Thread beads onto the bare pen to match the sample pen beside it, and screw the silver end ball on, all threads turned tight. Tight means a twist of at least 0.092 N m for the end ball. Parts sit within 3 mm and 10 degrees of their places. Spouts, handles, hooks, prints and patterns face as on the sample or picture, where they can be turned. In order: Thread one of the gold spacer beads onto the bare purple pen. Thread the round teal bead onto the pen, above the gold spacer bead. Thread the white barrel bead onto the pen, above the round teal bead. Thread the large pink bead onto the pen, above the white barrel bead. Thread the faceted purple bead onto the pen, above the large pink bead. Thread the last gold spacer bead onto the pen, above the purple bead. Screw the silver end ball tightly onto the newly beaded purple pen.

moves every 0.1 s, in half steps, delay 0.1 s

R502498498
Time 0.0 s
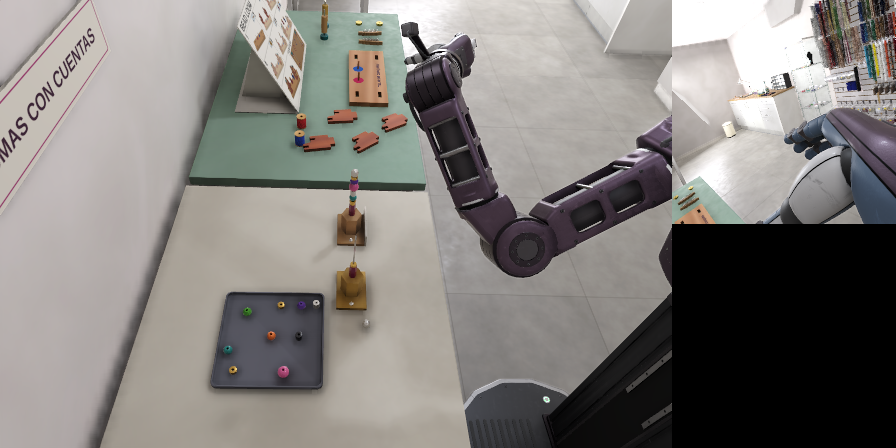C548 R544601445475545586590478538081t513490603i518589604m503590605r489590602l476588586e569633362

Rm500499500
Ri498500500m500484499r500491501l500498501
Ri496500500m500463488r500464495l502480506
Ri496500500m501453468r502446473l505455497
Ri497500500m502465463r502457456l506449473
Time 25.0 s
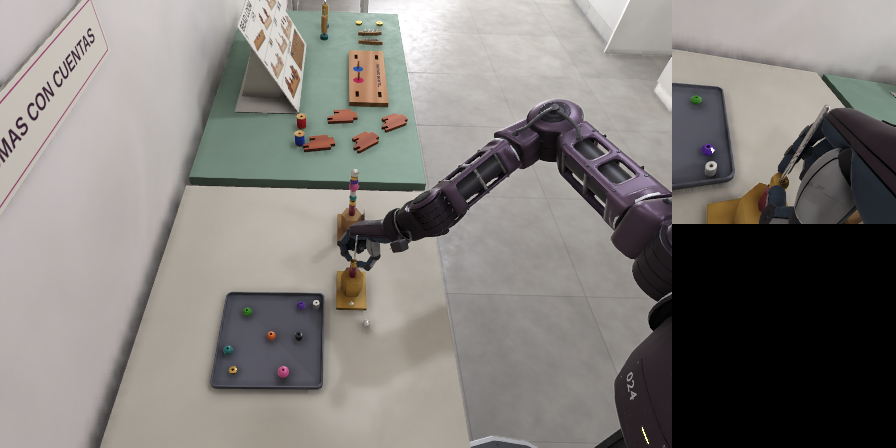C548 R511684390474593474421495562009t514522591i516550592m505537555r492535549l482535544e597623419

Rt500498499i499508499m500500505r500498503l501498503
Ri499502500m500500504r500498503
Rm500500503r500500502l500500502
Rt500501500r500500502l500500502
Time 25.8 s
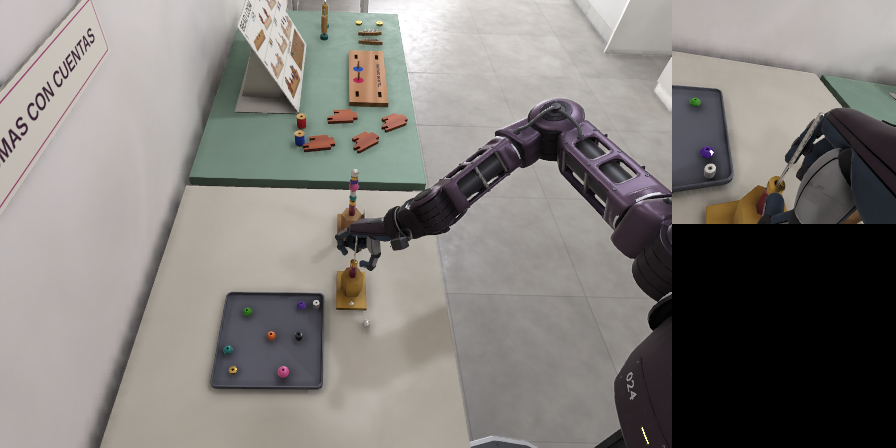C548 R511680391473593474423495563018t514518590i514561592m505537562r492533555l482533550e598622419

R500414500496510502500
R500406496496510502500
R480420484496512504500e482468494
R449454461494512504500e442472485
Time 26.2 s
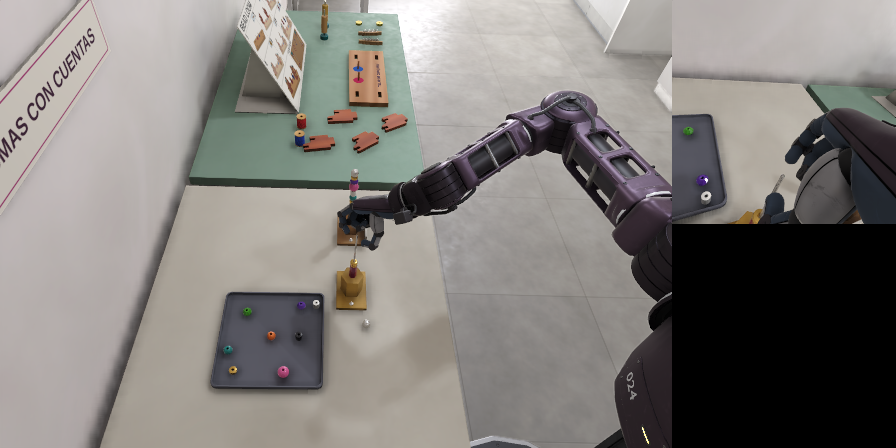C548 R510664390469591474427496569018t514518590i514561592m505537562r492533555l482533550e599618419

R419484445494514502500
R405508433494514502500
R401520430494514504500
R405530431494514504500
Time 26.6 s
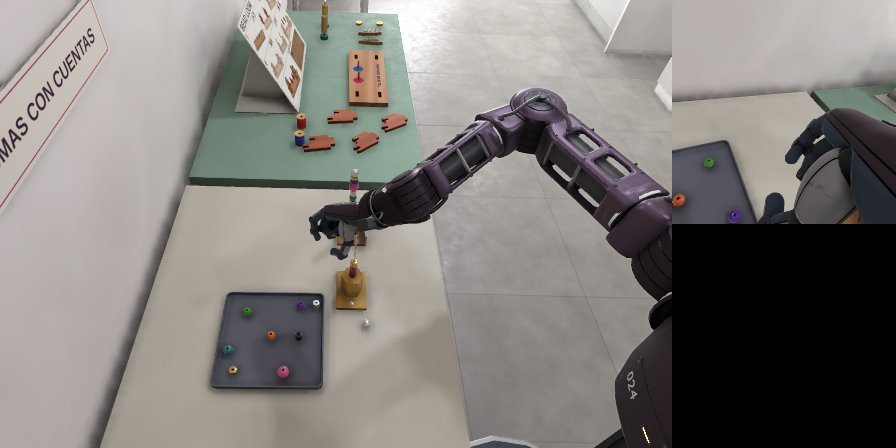C548 R492663378465590473434498575018t514518590i514561592m505537562r492533555l482533550e578616411

R409540435494516504500
R415554437494516506500
R421568441494514506500
R427578447494514506500
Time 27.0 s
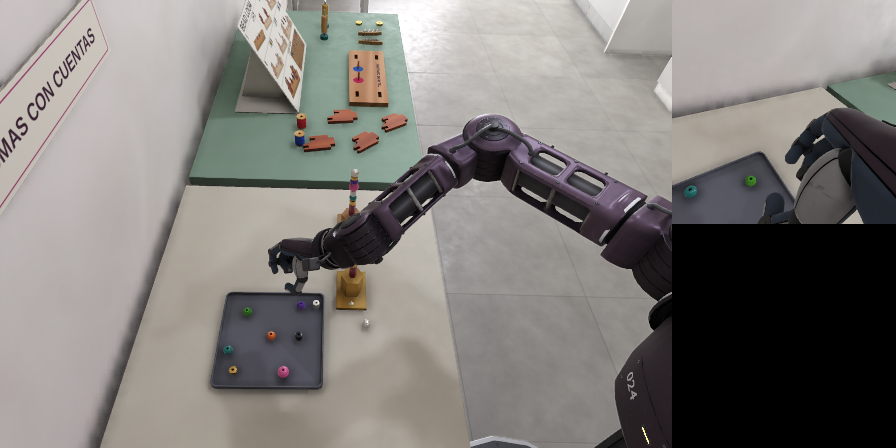C548 R474673366460588472442500582018t514518590i514561592m505537562r492533555l482533550e560622397

R431584451494514504500e439552419
R435588453494514504500e441556409
R439586455496514504500
R445580459496514506500
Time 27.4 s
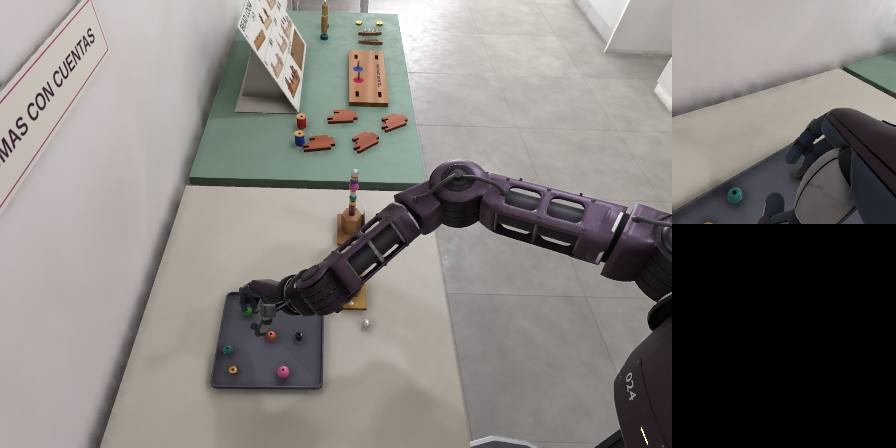C548 R460691356456586472450503587018t514518590i514561592m505537562r492533555l482533550e548633379

R457562467496512504500
R472542478
R486524488500504502500
hold
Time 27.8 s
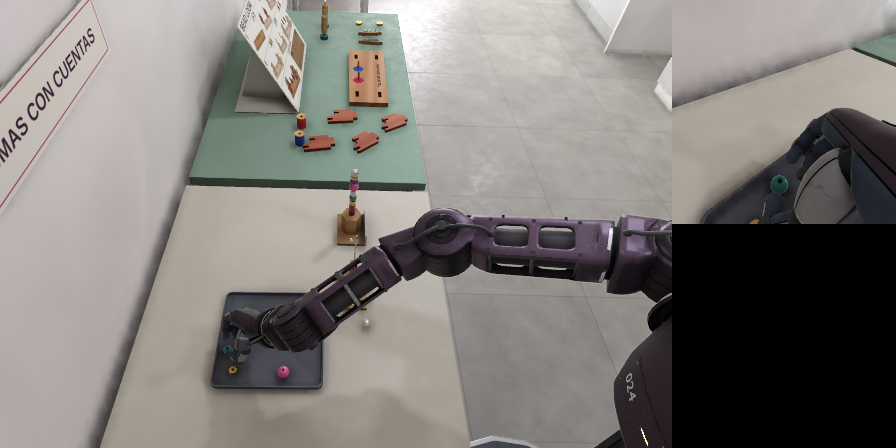C548 R453700351453584473455504589018t514518590i514561592m505537562r492533555l482533550e544640365

hold
hold
hold
R498506504
R494514510
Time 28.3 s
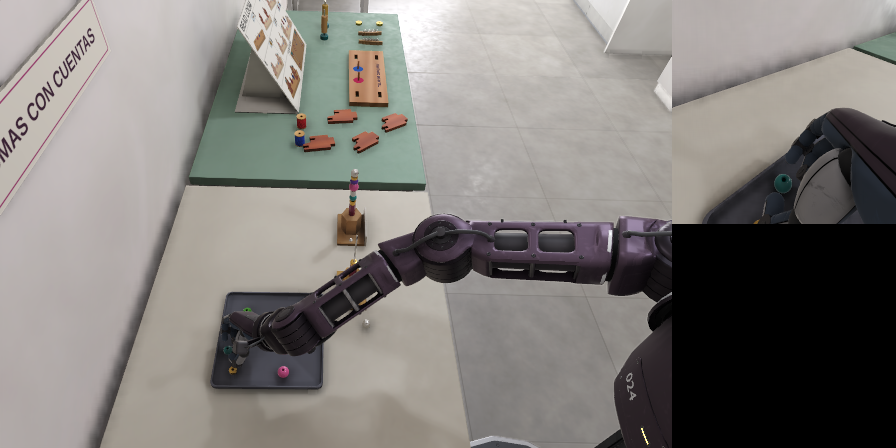C548 R453701352453584474456503590018t514518590i514561592m505537562r492533555l482533550e544641365

R492520512
R492520510
R496520508
R500516504
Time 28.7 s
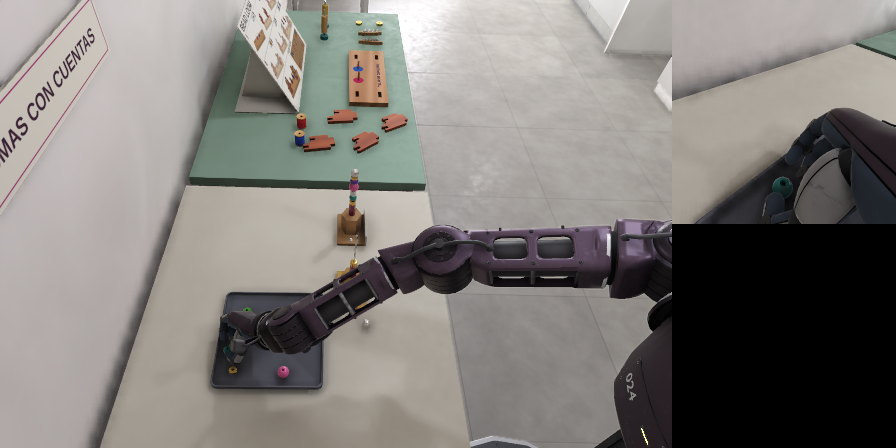C548 R451705354453584474456503590018t514518590i514561592m505537562r492533555l482533550e544644361

R500508500
hold
hold
hold
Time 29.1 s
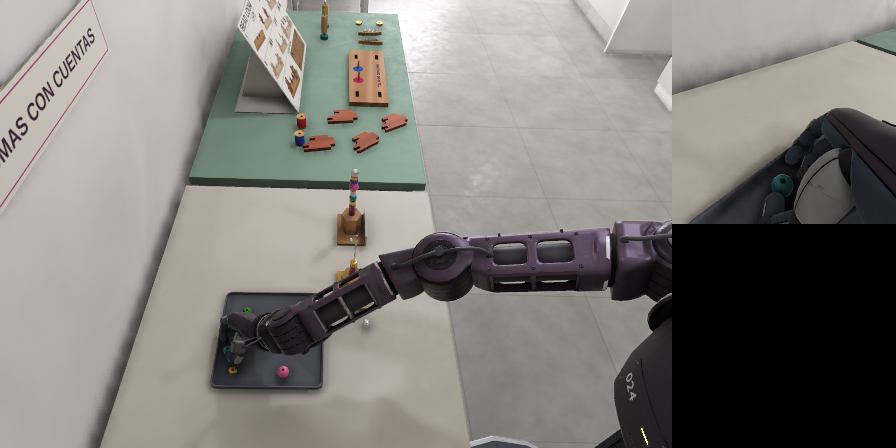C548 R451707354453584474456503590018t514518590i514561592m505537562r492533555l482533550e544645359

hold
hold
R504498496
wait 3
Rt501505500i501495500
R502496500498500502500
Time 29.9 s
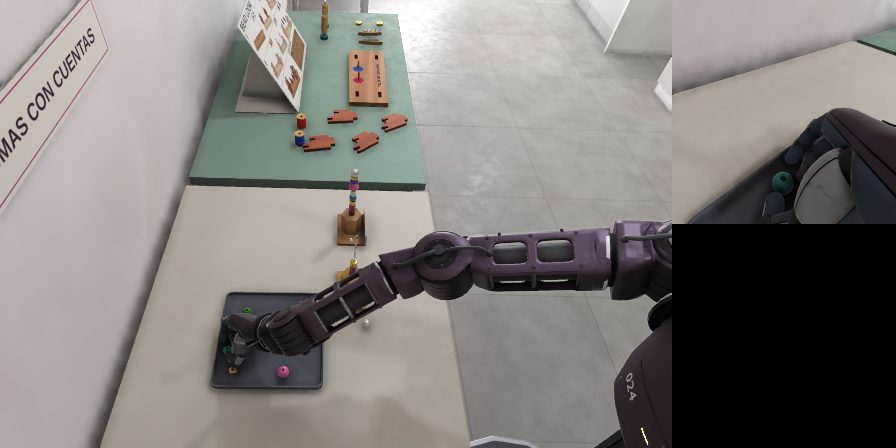C548 R451707354453584474456503590018t514518590i514561592m505537562r492533555l482533550e544645360

Rt500504500i500495500
Rt500502500i500495500
Ri501495500
Rt500502500i501495500
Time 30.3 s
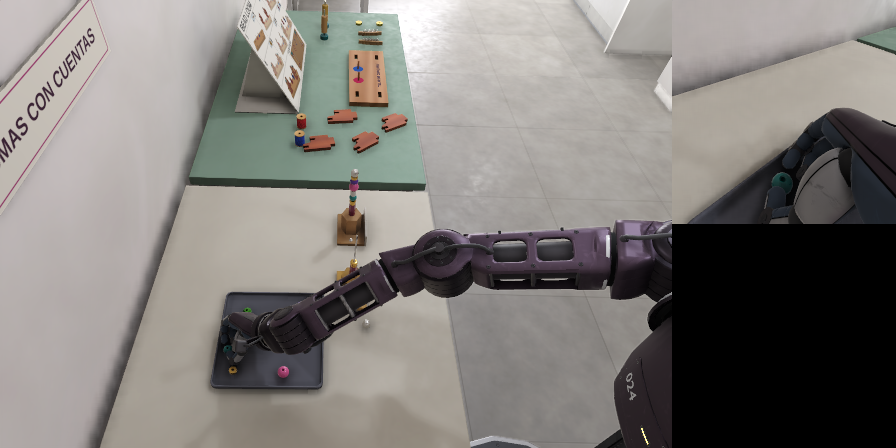C548 R451706354452583473456504590010t514523590i515554592m505537562r492533555l482533550e544645361

Rt500503500i501495500
Rt500504500i500495500
Ri500494500
Rt500501499i500498498
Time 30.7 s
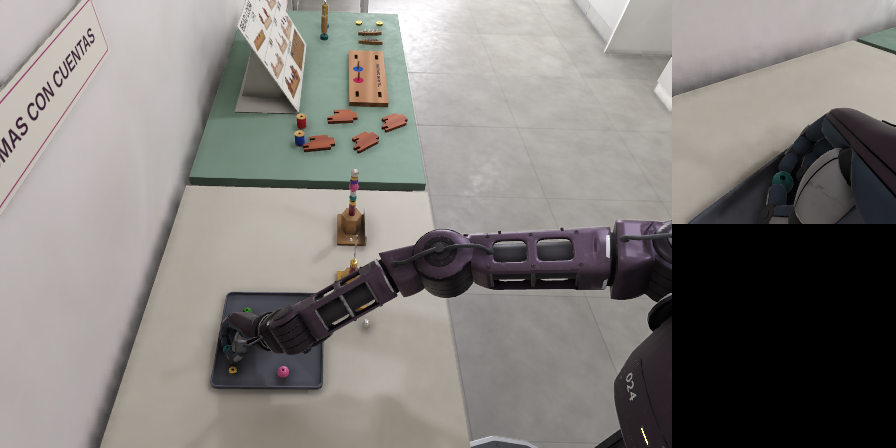C548 R451706354452583473456504590005t514525591i515549593m505537562r492533555l482533550e544645361

Rt500503498i501496497m500500498r500500498l501501498
R502496498i501497497m500500497
R506486500t500505498i501495498r500500497
R510472504m500500497l500500498
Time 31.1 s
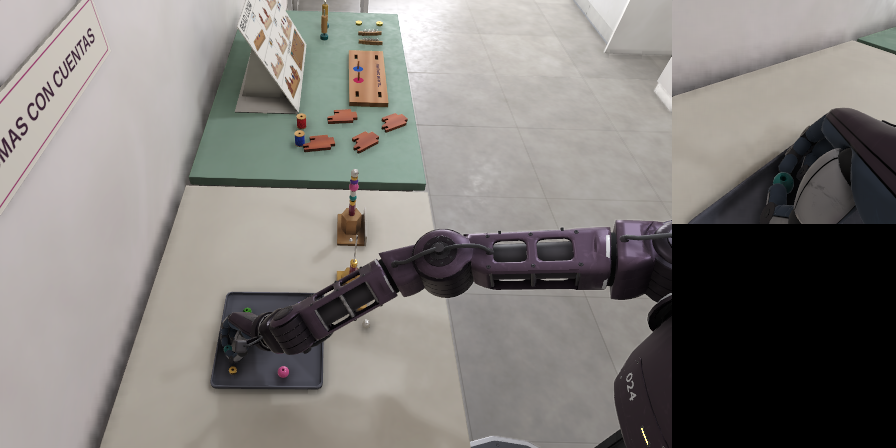C548 R451706354452583473456504590005t514525590i515549592m505537560r492533553l483533548e544644362

R522452510502498500500
R536434519i501494497m500500497r500500498l500500498
R552420531500496500500t501505498r500500498l500500498
R565418537m500500498
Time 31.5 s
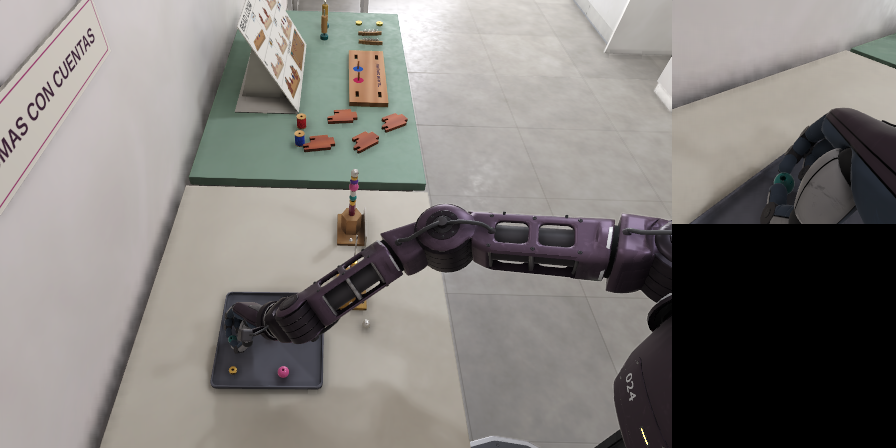C548 R456696357452584473455503589005t514525591i515548592m505537557r492533551l482533546e547636377

R575420543500496500500m500501498r500501498l500501498
R579426545500496498500
R581430549500496498500
R583432549500496498500
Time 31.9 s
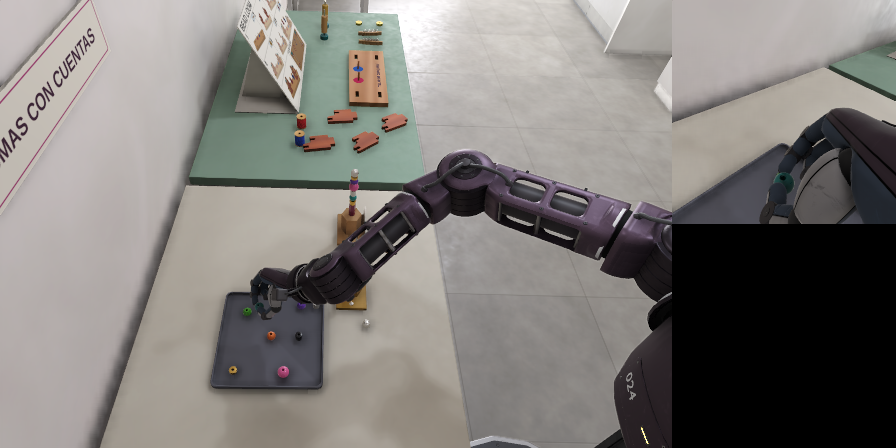C548 R471681366453584472453503588005t515525590i515548592m505538554r492534549l482534544e559626396

R585432549500496500500t500505498r499501499
R585432549500496500500
R585434549498496500500
R583434549500496498500
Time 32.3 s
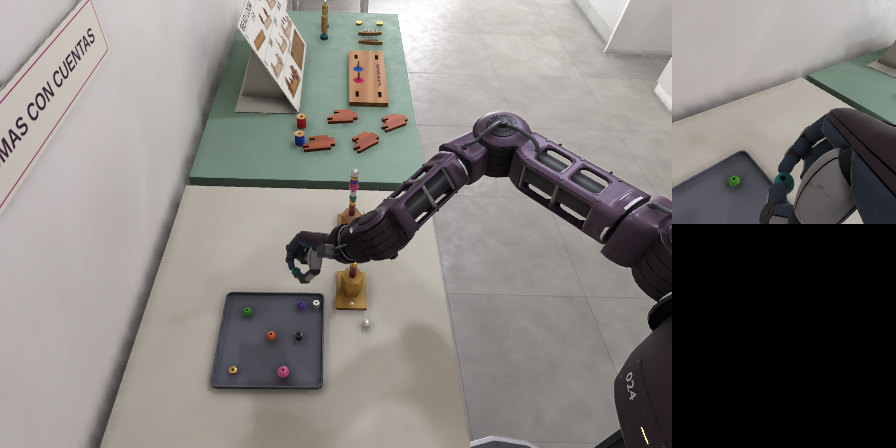C548 R487667377453583471451503587005t515525590i515548592m505538554r491535548l482534544e576619410

R585442549500496498500
R587456549500496498500
R581484547500496500500
R569508541
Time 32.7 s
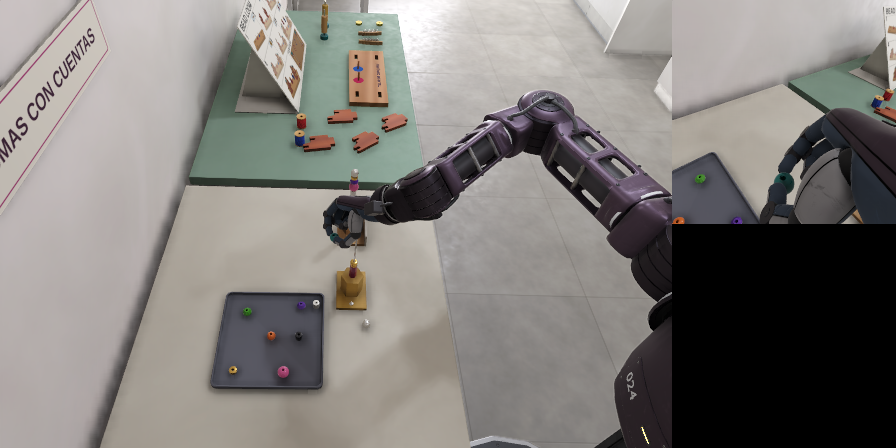C548 R504657387454584469449503586005t515525590i515548592m505538554r491535548l482534544e595617418

R550522529
R530518516500498498500
R514510506
hold
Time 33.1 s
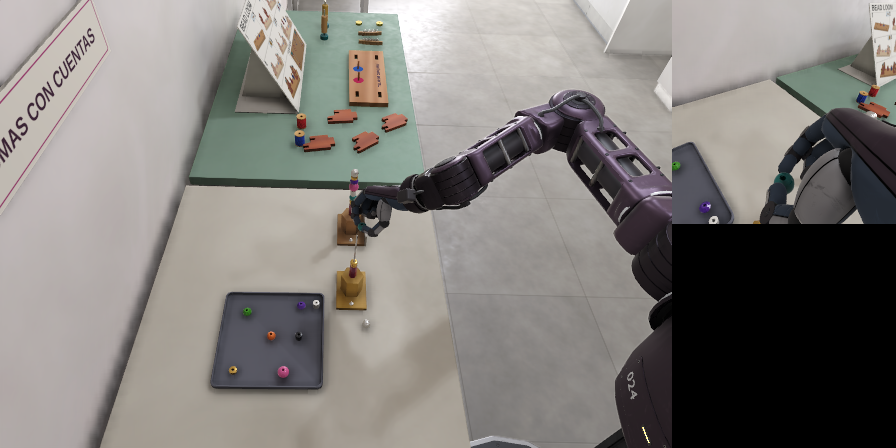C548 R513661392455584469447503585005t515525590i515548592m505538554r491535548l482534544e604619420

hold
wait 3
R498500500
hold
hold
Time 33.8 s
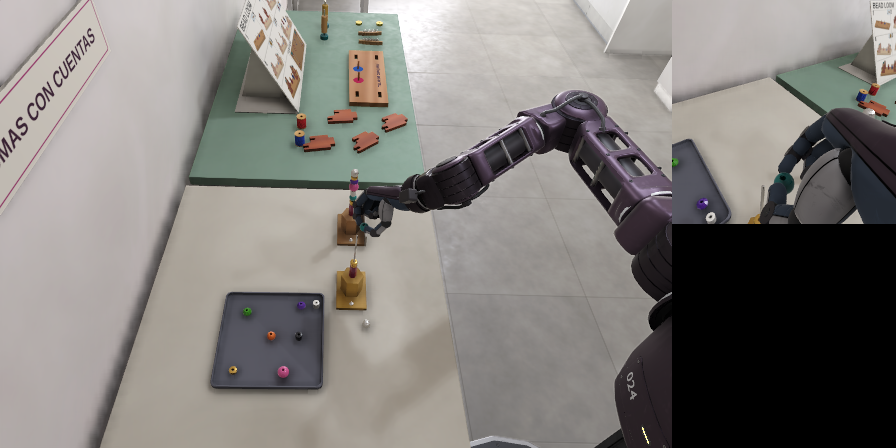C548 R513661393455584469447504585005t515525590i515548592m505538554r491535548l482534544e604619420

hold
R498500496498500504500
R498500494496500510500
R496500492494500514500
R496498492492500518500
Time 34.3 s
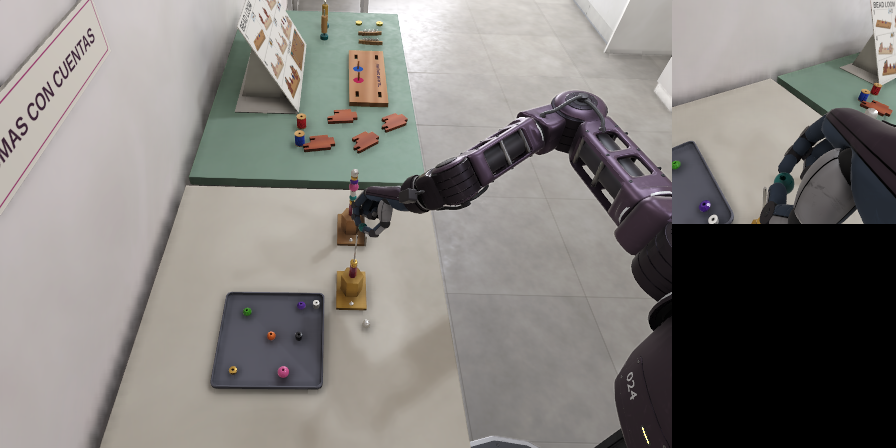C548 R513661392452581467447503585005t515525590i515548592m505538554r491535548l482534544e605620420

R494498490490500522500
R494500490490502522500
R494500490490502520500
R492500492492500518500
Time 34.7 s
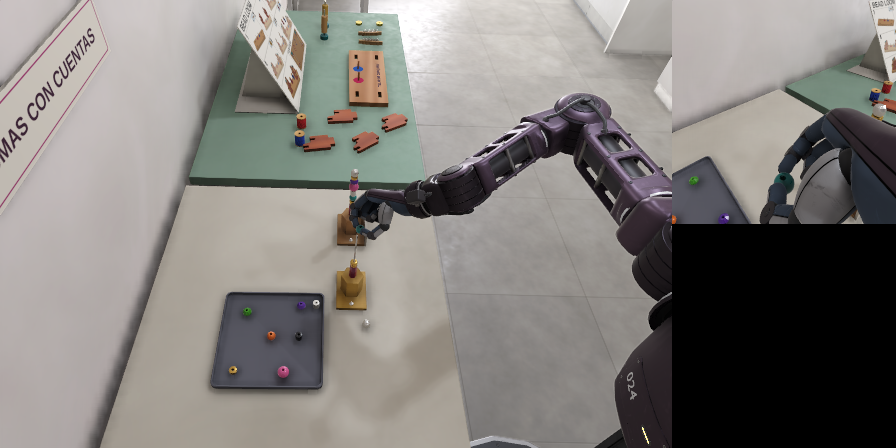C548 R511661391441571462447501585005t515525590i515548592m505538554r491535548l482534544e608622421

R494502492494500514500
R498506494
R500508496
R500508498
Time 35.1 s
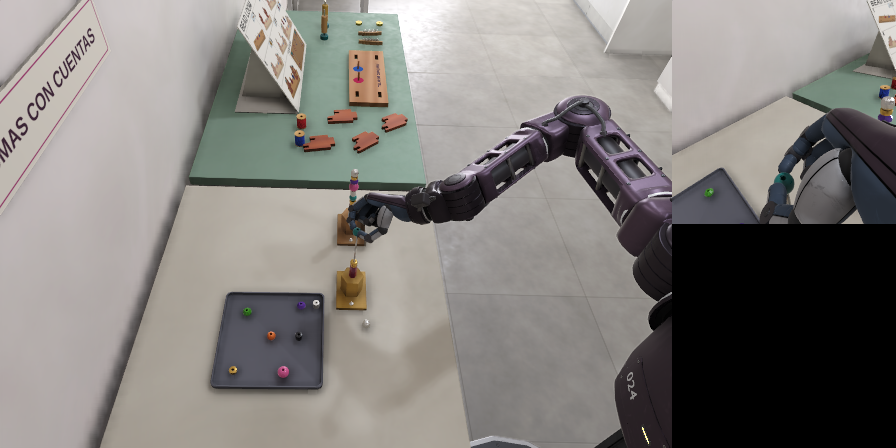C548 R510662390436565460447501585005t515525590i515548592m505538554r491535548l482534544e608622421

R500506498
R500506498
hold
hold
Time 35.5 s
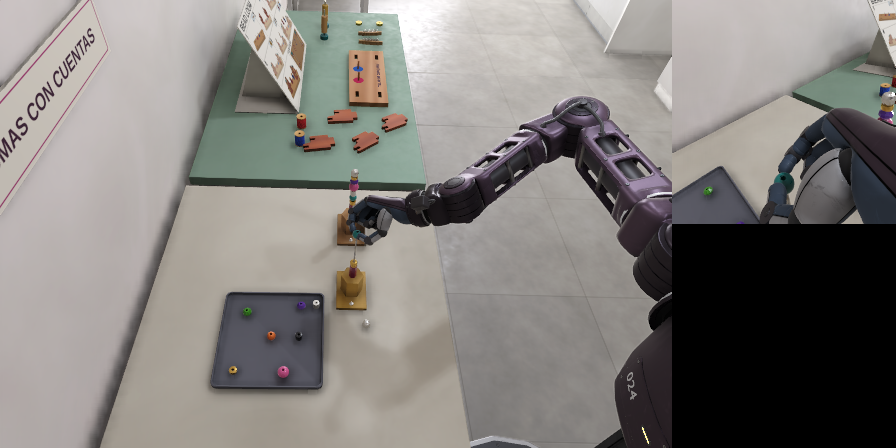C548 R510663390436565460447501585005t515525590i515548592m505538554r491535548l482534544e608623421

hold
R500510498
R500520498
R500524498
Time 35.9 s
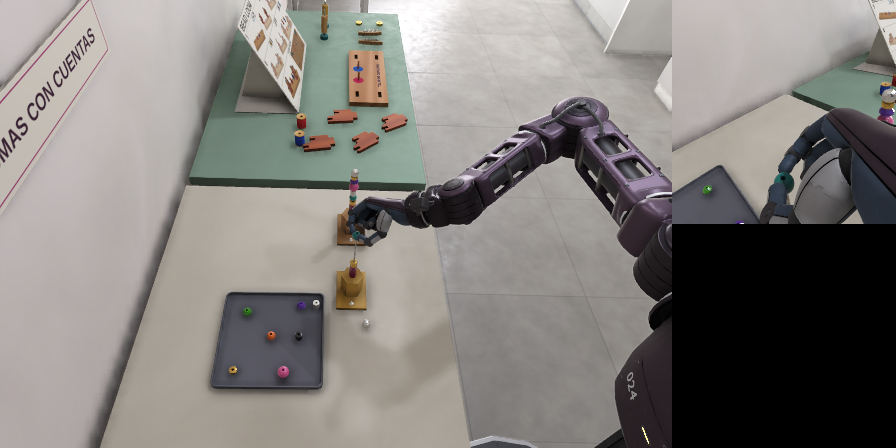C548 R510665390436565460447501585005t515525590i515548592m505538554r491535548l482534544e607623420

R500520498
R500520496
R500518496e500514498
R500520496e506530498
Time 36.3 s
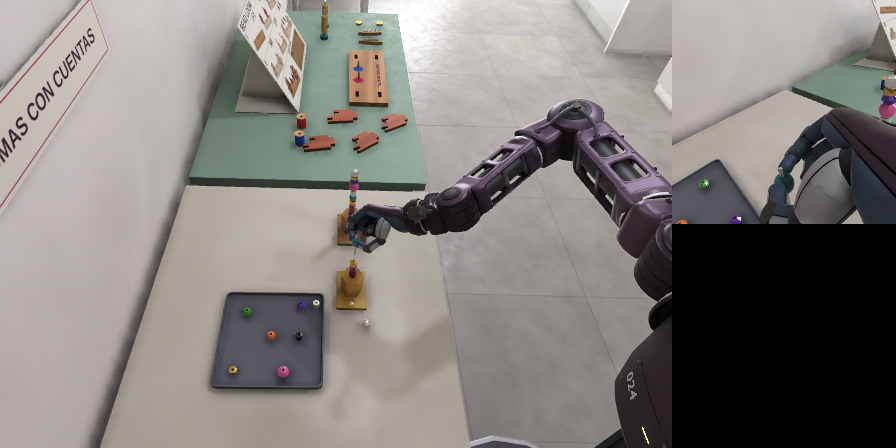C548 R510669389436565460447501585005t515525590i515548592m505538554r491535548l482534544e606625420

R500520498t499504499r500501500e512542498
R500520498500498502500e514552494
R500522498e518558492
R500524498e516568486
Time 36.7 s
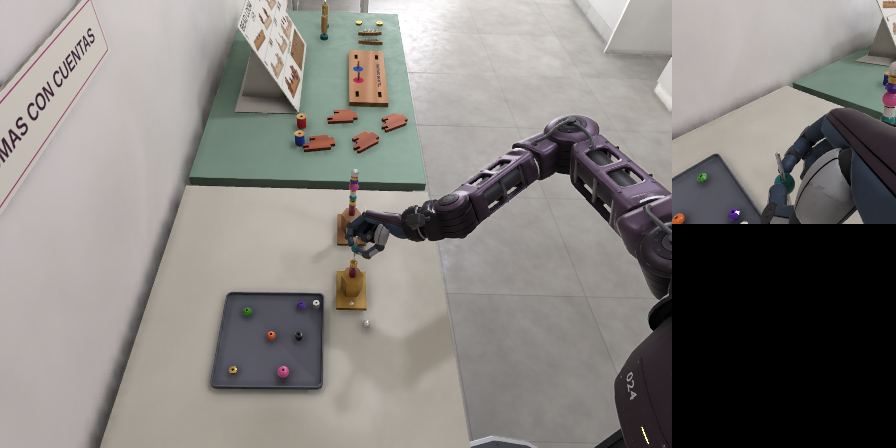C548 R510673389436565459446500584005t514525591i515548592m505538554r491536548l482534544e609635419

R500524498500502500500e516568484
R502524500e516564482
R500524500e516562480
R500526500e516562476
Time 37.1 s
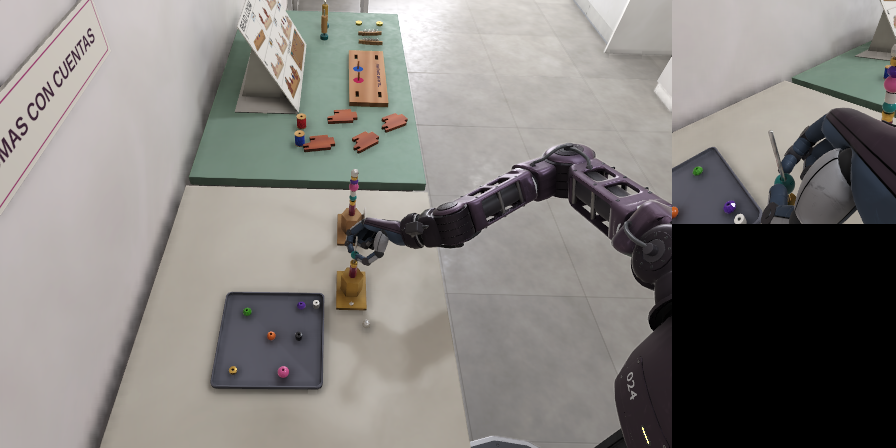C548 R510678389436565459447501585005t514525591i515548592m505538554r491536548l482534544e612648416

R502518500e510544480
R502508498
hold
hold
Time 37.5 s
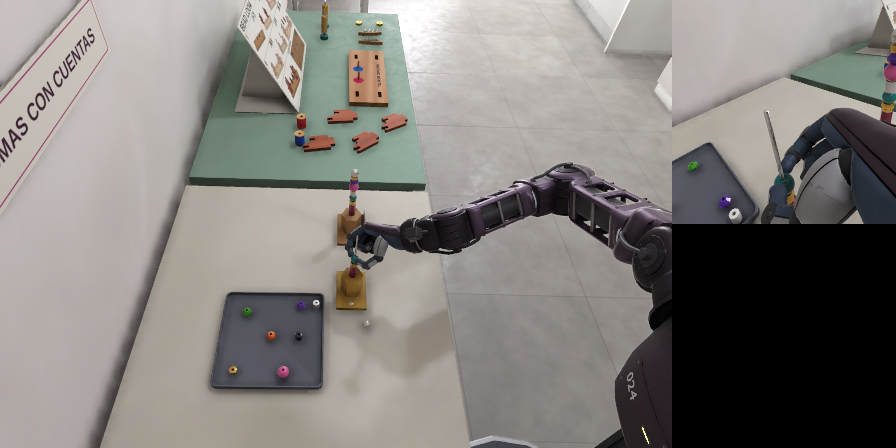C548 R510681390436565459447500585005t514525591i515548592m505538554r491536548l482534544e613654413

Rt501503499i501496498
Rt500501500i500499500
Rt500498500i500502500
Rt499496500i499504500
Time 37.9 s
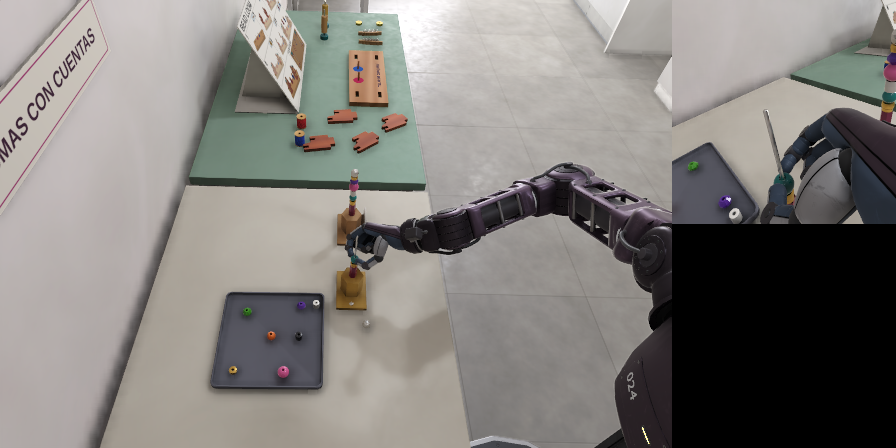C548 R510681390436565459447500585006t514525591i515549593m505538554r491536548l482534544e613654413

Rt499494500i499509499m500500501r500500501l500500501
Rt499491501i498511499m500499504l500499503
Rt500496500i499508499m500500505r500497503
Rt500499500m500500505r500498503l500500503
